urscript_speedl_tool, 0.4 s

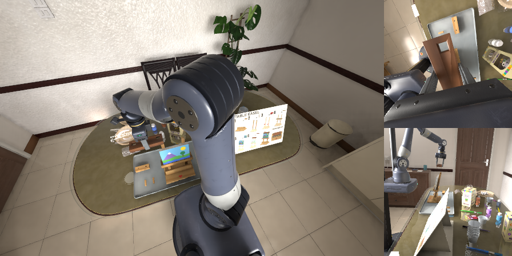R -209 499 323, 4 99 -10, -31 10 94, 51. Base. Camera 852, 0 78 63, 100 0 0

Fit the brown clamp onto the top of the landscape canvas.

speedl(in_tool([-0.233, 0.041, 0.020, 0.14, 0.03, 0.01]), a=5)
rq_move(158)
set_base([0.000, 0.000, 0.000])
